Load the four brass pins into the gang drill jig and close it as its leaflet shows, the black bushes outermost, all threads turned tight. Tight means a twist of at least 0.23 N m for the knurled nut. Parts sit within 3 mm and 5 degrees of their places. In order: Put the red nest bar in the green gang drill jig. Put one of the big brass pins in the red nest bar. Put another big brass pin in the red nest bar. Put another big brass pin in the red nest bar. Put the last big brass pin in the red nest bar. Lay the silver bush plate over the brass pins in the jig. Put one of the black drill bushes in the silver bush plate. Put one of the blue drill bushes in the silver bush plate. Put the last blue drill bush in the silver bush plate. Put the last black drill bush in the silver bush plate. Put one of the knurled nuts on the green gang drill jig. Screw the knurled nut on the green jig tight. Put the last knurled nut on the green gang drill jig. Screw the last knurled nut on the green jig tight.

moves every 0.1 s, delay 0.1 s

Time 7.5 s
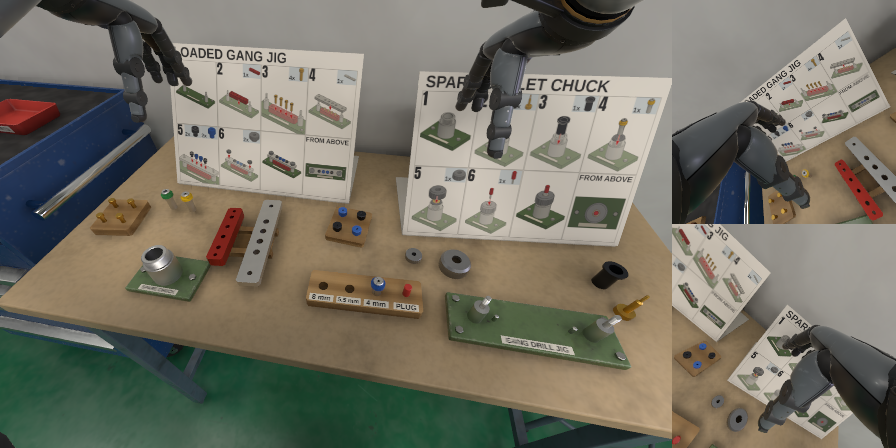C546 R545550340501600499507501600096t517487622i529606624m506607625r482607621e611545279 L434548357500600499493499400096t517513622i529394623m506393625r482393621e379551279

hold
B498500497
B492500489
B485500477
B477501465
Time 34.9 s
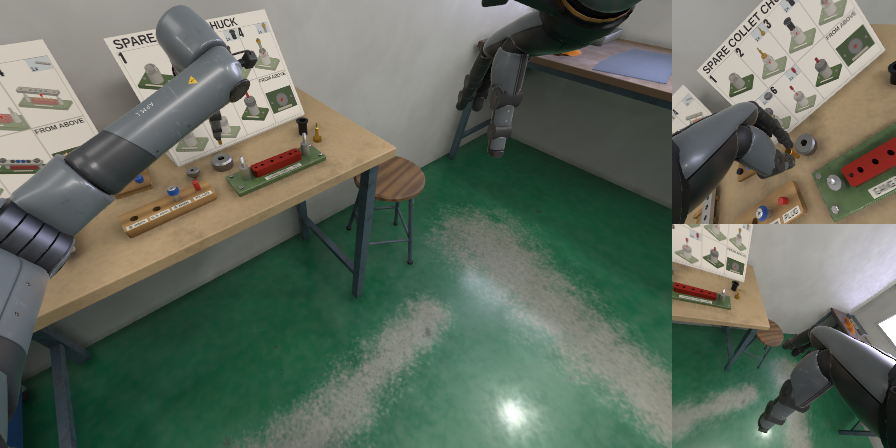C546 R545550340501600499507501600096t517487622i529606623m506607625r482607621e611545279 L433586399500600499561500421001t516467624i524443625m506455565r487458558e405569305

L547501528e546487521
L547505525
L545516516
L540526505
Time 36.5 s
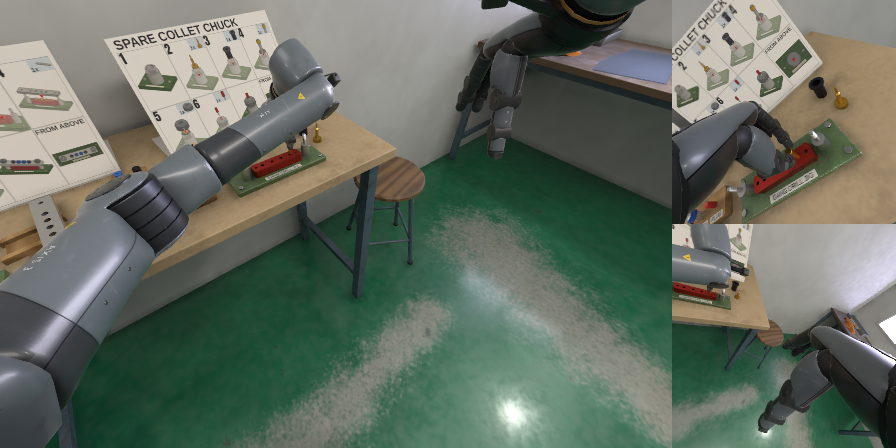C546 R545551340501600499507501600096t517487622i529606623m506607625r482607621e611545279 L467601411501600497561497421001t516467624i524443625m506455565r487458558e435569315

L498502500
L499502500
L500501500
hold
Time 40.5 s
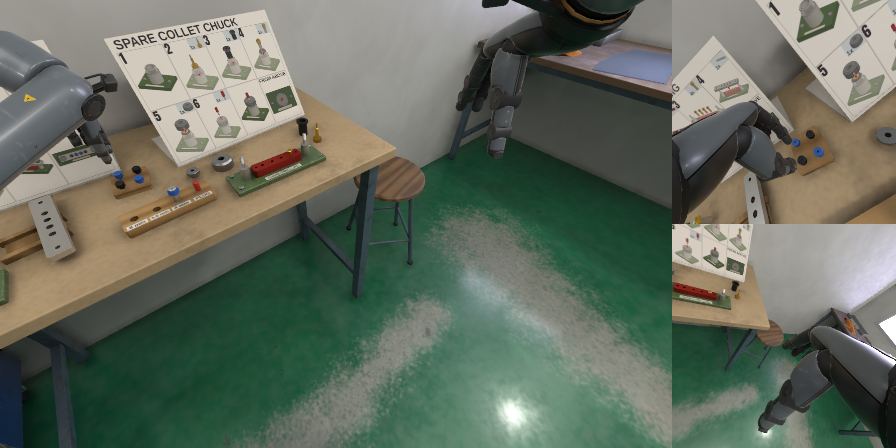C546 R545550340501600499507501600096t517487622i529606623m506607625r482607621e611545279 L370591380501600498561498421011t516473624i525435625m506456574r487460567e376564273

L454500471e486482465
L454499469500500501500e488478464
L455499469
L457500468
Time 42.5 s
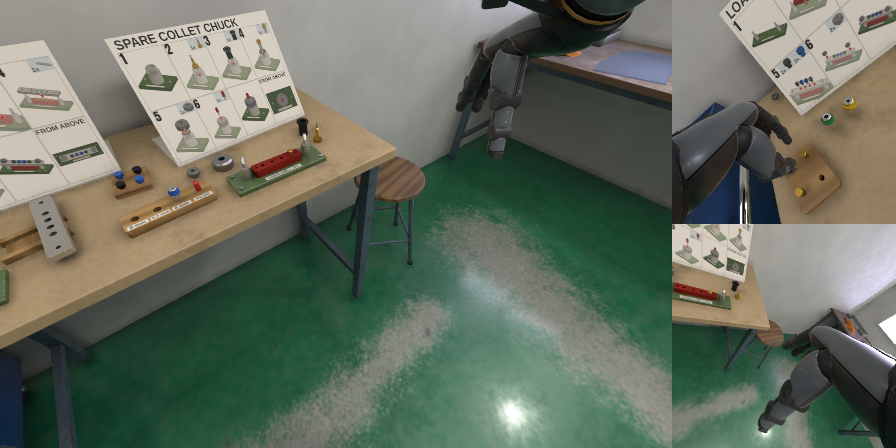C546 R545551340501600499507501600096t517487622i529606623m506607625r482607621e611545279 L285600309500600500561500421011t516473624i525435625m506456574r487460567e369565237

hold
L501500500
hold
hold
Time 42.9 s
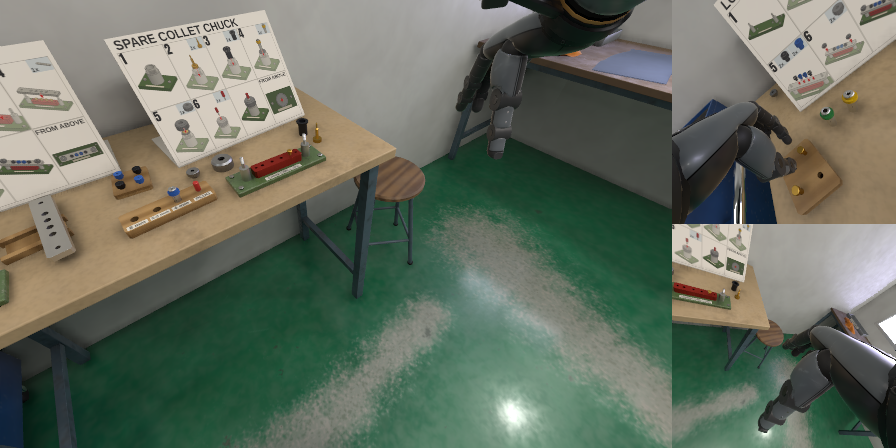C546 R545551340501600499507501600096t517487622i529606623m506607625r482607621e611545279 L285601309500600500561500421011t516473624i525435625m506456574r487460567e369565237

hold
L501508504
L502516508
L501519507
L500516504501501500500
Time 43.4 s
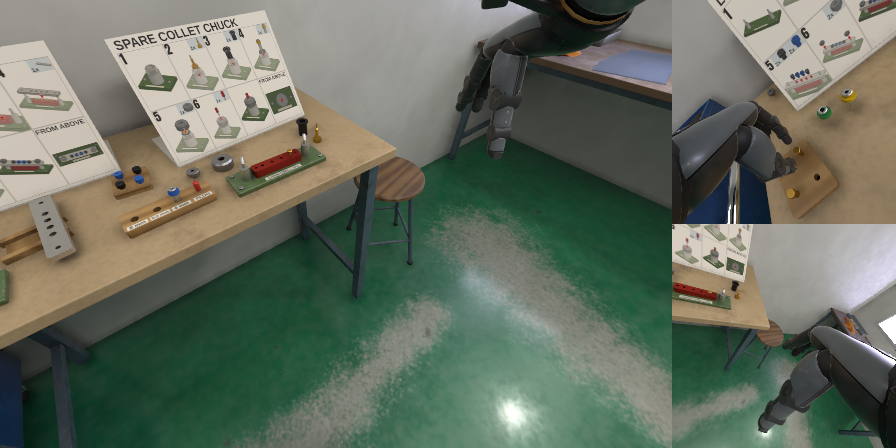C546 R545551340501600499507501600096t517487622i529606623m506607625r482607621e611545279 L285606311500600499561500421011t516473624i525435625m506456574r487460567e369567238

L500509501
hold
hold
Lt501496500i500504500
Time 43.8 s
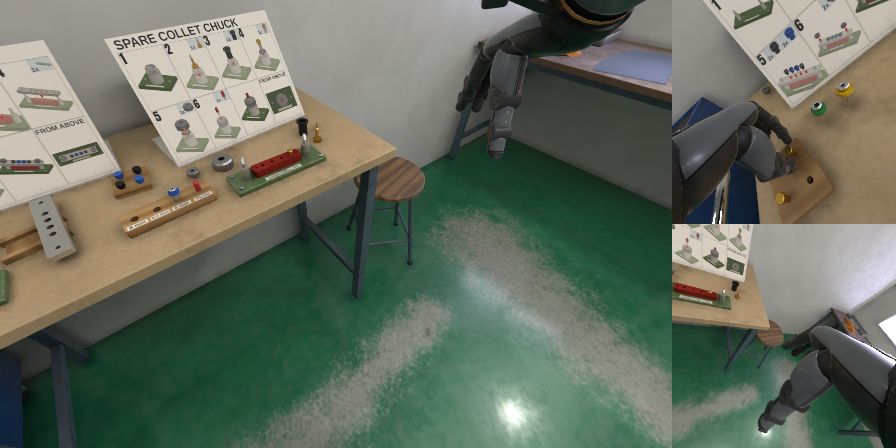C546 R545551340501600499507501600096t517487622i529606623m506607625r482607621e611545279 L285609312500600500560500420011t516473624i525435625m506456574r487460567e370569238

Lt500494500i499506500
Lt500494500i499507500
Lt500494500i499507500
Lt500495500i499507500
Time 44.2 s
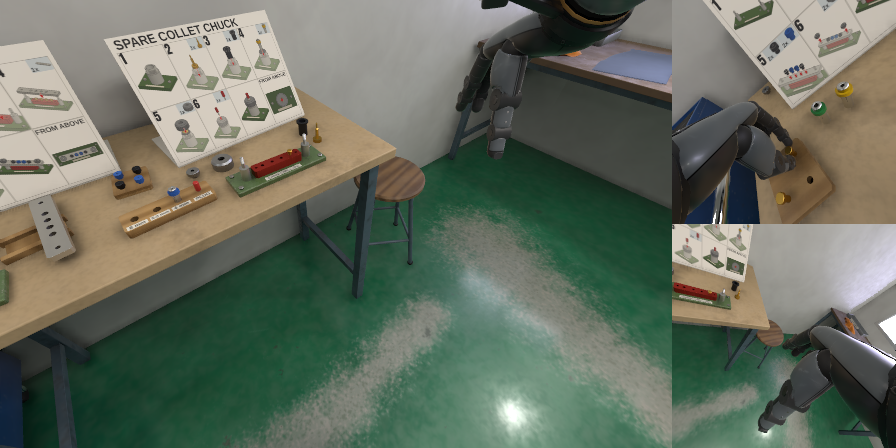C546 R545551340501600499507501600096t517487622i529606623m506607625r482607621e611545279 L285609312500600500560500420003t517468624i525440625m506456574r487460567e370569238

Lt501498499i500504499
Lt501496498i500505497m500500498r500500498
Lm500500497r500500497
hold
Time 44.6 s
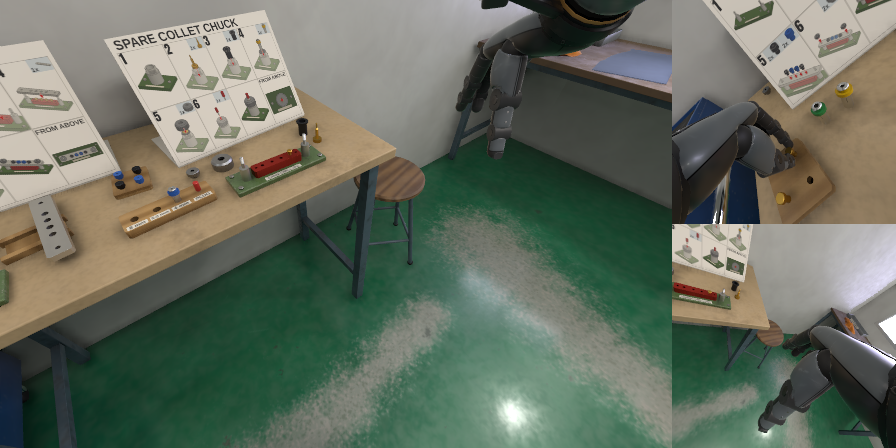C546 R545551340501600499507501600096t517487622i529606623m506607625r482607621e611545279 L285609312500600500560500420001t516467624i524442626m506456574r487460566e370569238

Lm500500497r500500497
hold
L500500500t501494499i499505499m500500498r500499498
Lt501493498i499506498m500500497r500499498
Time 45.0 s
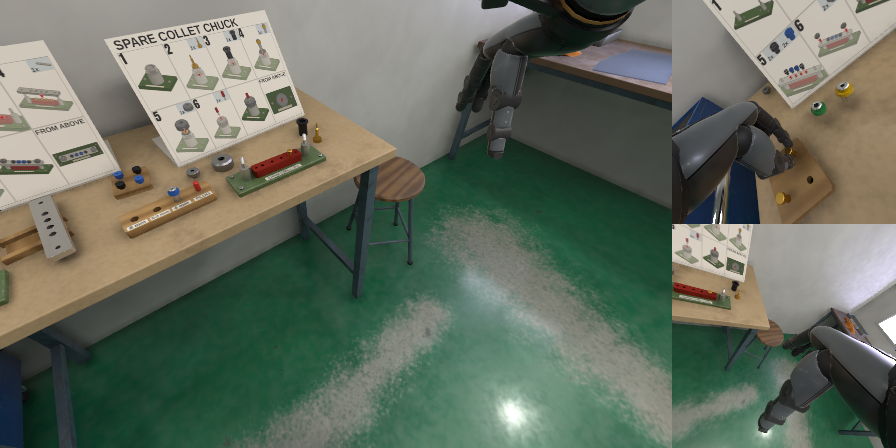C546 R545551340501600499507501600096t517487622i529606623m506607625r482607621e611545279 L285609312500600500560500420001t516466623i524442625m506456570r487460563e370569238

L500500499i499507498m500500497r500499498e501508503
L500497499m500500497r500499498e502512506
L500487500t502494499r500499498e501503505
L501475500m500500498r500499498
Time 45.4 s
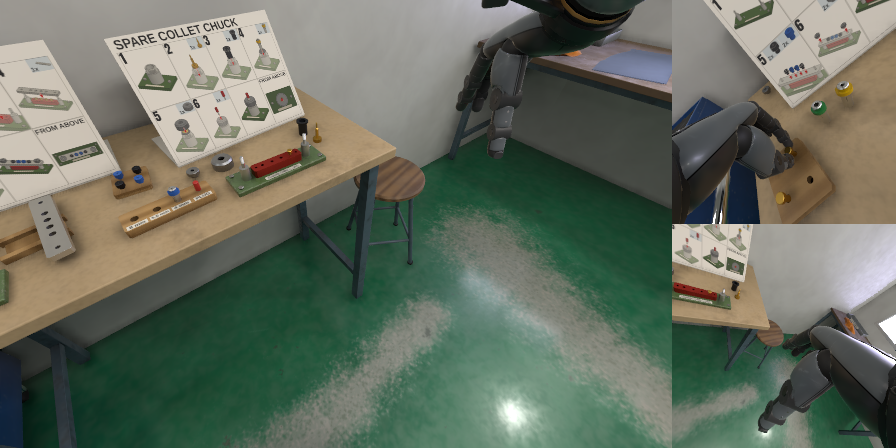C546 R545550340501600499507501600096t517487622i529606623m506607625r482607621e611545279 L285609312500600501560501420000t516466623i524442625m506456567r487459560e370571239

L507461503
L515454507
L527460514
L537473519
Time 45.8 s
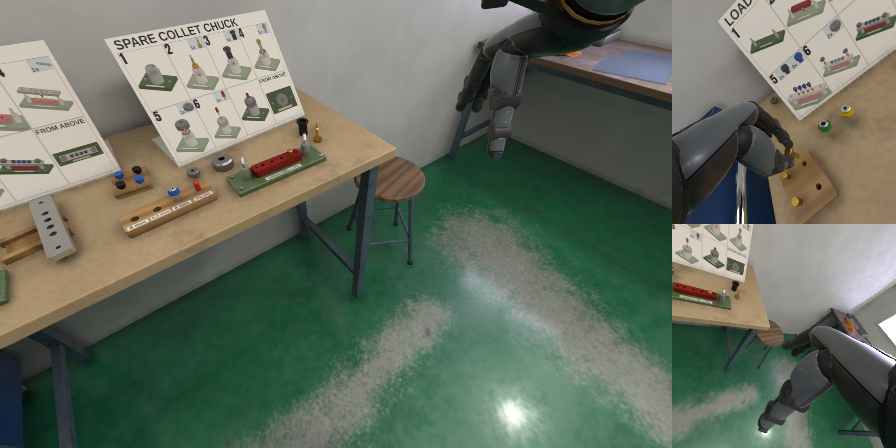C546 R545551340501600499507501600096t517487622i529606623m506607625r482607621e611545279 L288594313500600501560501420000t516466624i524443625m506456565r487458558e369567239

L544486523
L547496525
L549500526e501505493
L549501526
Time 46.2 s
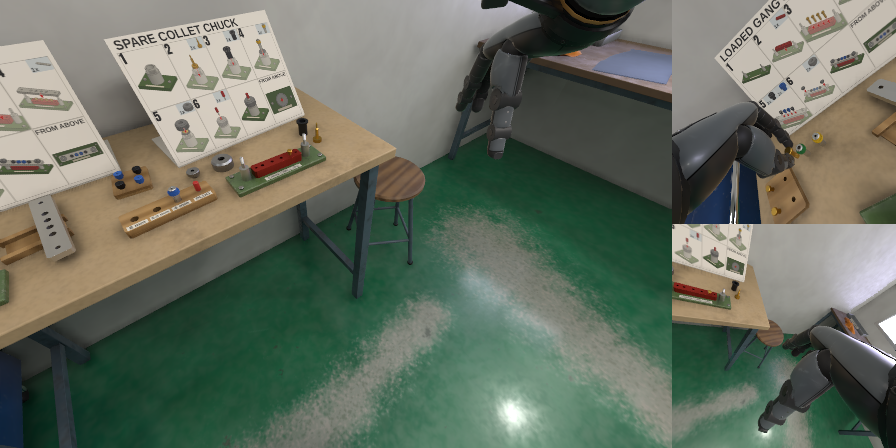C546 R545551340501600499507501600096t517487622i529606623m506607625r482607621e611545279 L308586324499600501561501421000t516466624i524443625m506456565r487458558e370570235

L548500525
L549500525500500499500
L548501525
L548501526
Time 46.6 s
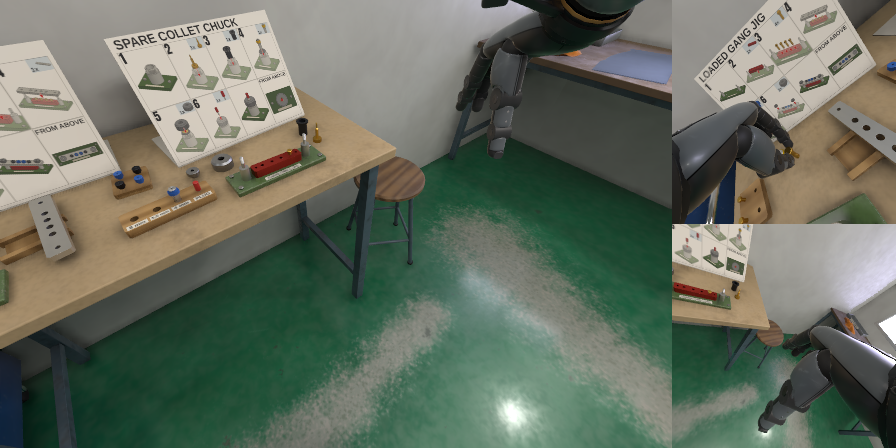C546 R545550340501600499507501600096t517487622i529606623m506607625r482607621e611545279 L327586334499600500561501421000t516466624i524443625m506456565r487458558e370570235

L548500525
L548500525e498487513
L548500525
L548500525t503493498
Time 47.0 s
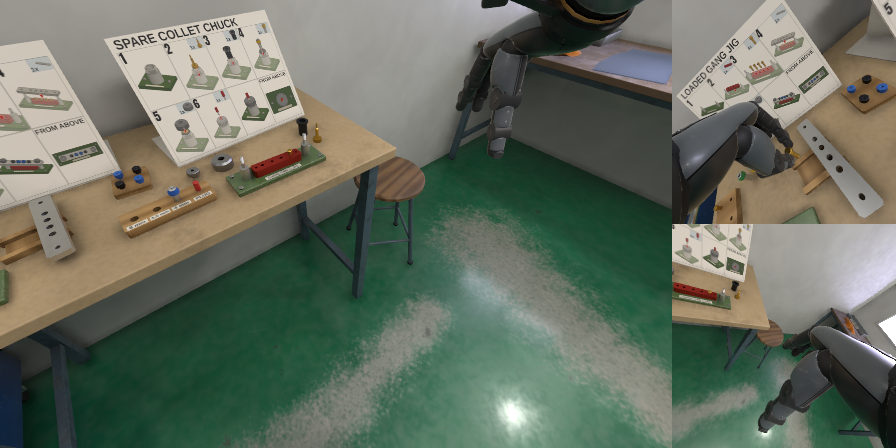C546 R545551340501600499507501600096t517487622i529606623m506607625r482607621e611545279 L350586347499600500561501421000t516466624i524443625m506456565r487458558e369565241

L548499525
L548500525500500499500
L548500525
L546499524
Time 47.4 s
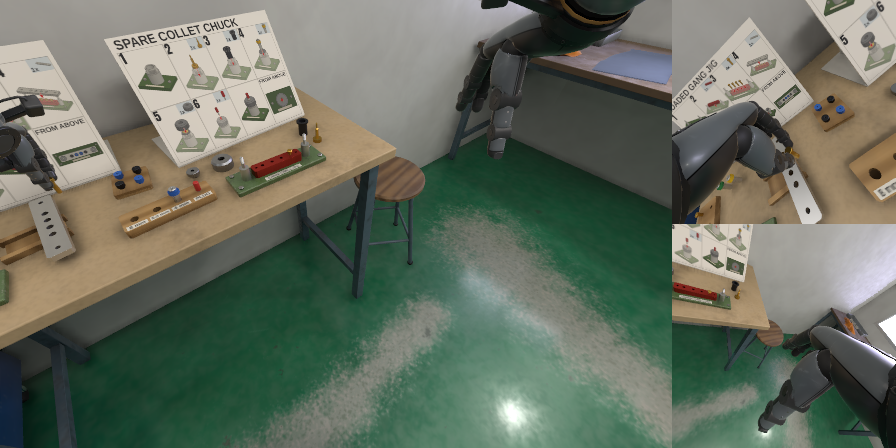C546 R545551340501600499507501600096t517487622i529606623m506607625r482607621e611545279 L371587358499600500561500421000t516466624i524442625m506456565r487458558e370555252

L544500524
L544500524
L545500525500500499500
L547501526
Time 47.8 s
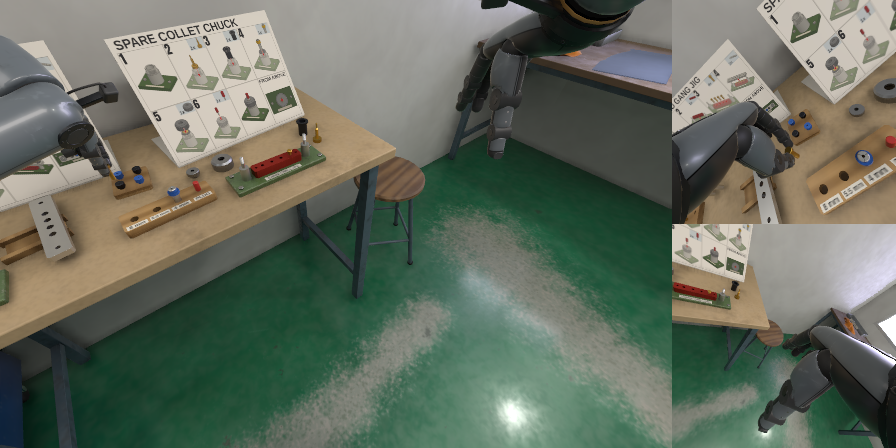C546 R545551340501600499507501600096t517487622i529606623m506607625r482607621e611545279 L391586368499600500561500421000t516466624i524442625m506456565r487458558e374558268

L548500526
L549500525e524512542
L548500526e526507539
L547500526e529507537
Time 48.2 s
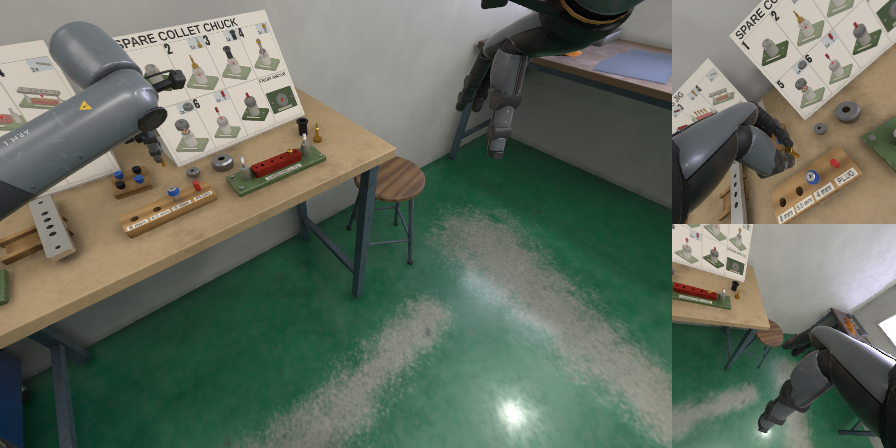C546 R545550340501600499507501600096t517487622i529606623m506607625r482607621e611545279 L412586380499600499561500421000t516466624i524442625m506456565r487458558e384564286

L547500526501500499500e532505536
L548500525
L548500525
L548500526
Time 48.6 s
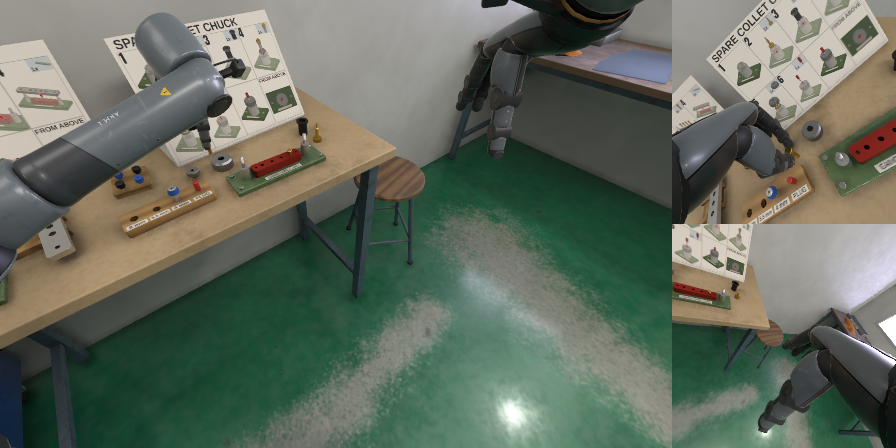C546 R545550340501600499507501600096t517487622i529606623m506607625r482607621e611545279 L430586390500600500561500421000t516466624i524442625m506456565r487458558e395566298

L548500526
L547501525
L543511523
L537523520
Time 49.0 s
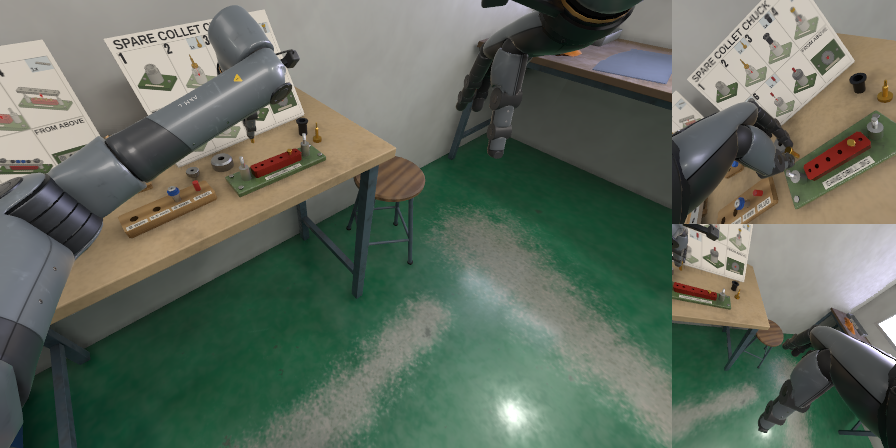C546 R545550340501600499507501600096t517487622i529606623m506607625r482607621e611545279 L454587402499600500561500421000t516466624i524442625m506456565r487458558e418564312

L523528513e521505506
L509527506
L501517502
L499507500
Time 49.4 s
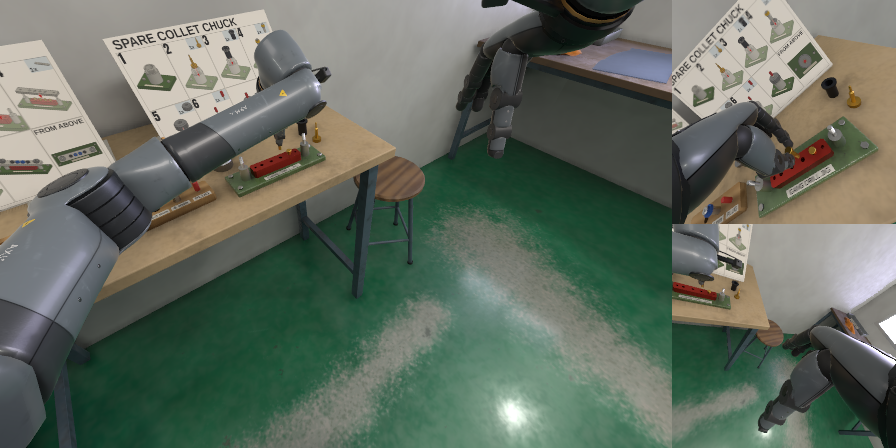C546 R545551340501600499507501600096t517487622i529606623m506607625r482607621e611545279 L462597407499600500561500421000t516466624i524442625m506456565r487458558e424566314

hold
hold
L500503498502500500500
L499507497503500500500
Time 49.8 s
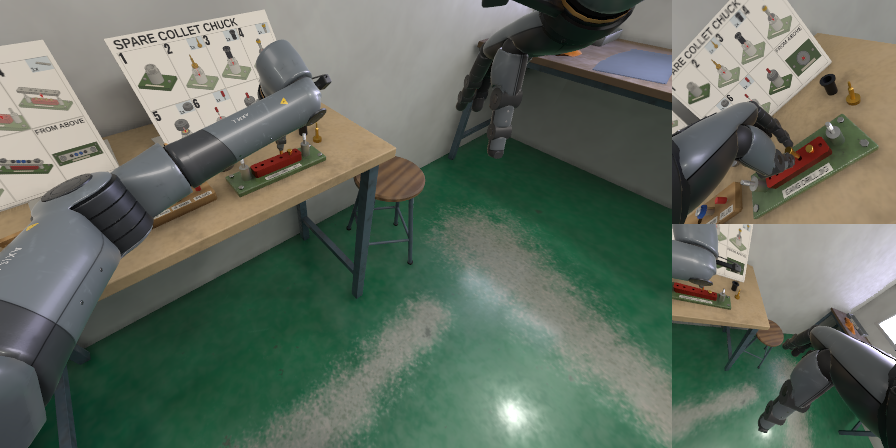C546 R545550340501600499507501600096t517487622i529606623m506607625r482607621e611545279 L462598407500600500561500420000t516466624i524442625m506456565r487458558e424567313

L498507498
L498504500
L499502500
L499502500
